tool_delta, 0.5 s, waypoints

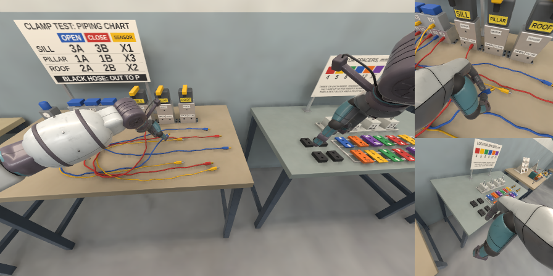R 363 274 340, -18 98 13, 83 7 56, 60, tips 22 3 153, 21 113 154, 9 54 92. L -218 471 559, 49 87 10, 62 -26 -74, 2, tips 25 -38 133, 28 -66 136, 9 -55 80. Base. Head -4 40. Camera 531, 0 64 77, 100 0 0

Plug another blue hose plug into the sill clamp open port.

R500500500500500500501t500500500i500500500m500500500 L478439466494511459498t500495498i501506497m500500499 B500500500
